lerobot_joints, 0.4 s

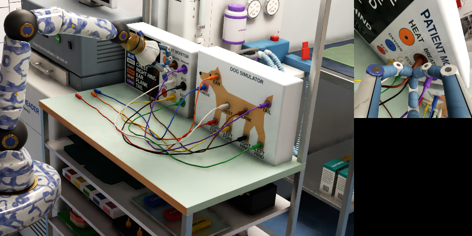R joints 18 4 16 103 2 19 56, 640 -20 179, 81 -1 -58, 28 -87 41, 1, tips 0 -9 133, 5 3 129, -8 6 133. Torso joints 369. Base. Camera -542 -1580 842, 57 72 -40, 80 -60 5
{"j1.pos": 18.2, "j2.pos": 3.6, "j3.pos": 16.1, "j4.pos": 103.1, "j5.pos": 2.2, "j6.pos": 19.2, "j7.pos": 56.3, "grip.pos": 1, "thumb_x.pos": 0.0, "thumb_y.pos": -9.3, "thumb_z.pos": 132.6, "index_x.pos": 5.4, "index_y.pos": 3.3, "index_z.pos": 129.4, "middle_x.pos": -8.3, "middle_y.pos": 5.9, "middle_z.pos": 132.8, "t1.pos": 368.8, "forward.pos": 0.0, "left.pos": 0.0, "turn_left.pos": 0.0}

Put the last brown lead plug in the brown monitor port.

{"j1.pos": 17.8, "j2.pos": 4.8, "j3.pos": 15.9, "j4.pos": 102.1, "j5.pos": 1.2, "j6.pos": 18.9, "j7.pos": 57.0, "grip.pos": 0, "thumb_x.pos": 0.0, "thumb_y.pos": 1.2, "thumb_z.pos": 125.6, "index_x.pos": -1.8, "index_y.pos": -1.0, "index_z.pos": 123.9, "middle_x.pos": 5.2, "middle_y.pos": -3.1, "middle_z.pos": 121.7, "t1.pos": 368.8, "forward.pos": 0.0, "left.pos": 0.0, "turn_left.pos": 0.0}
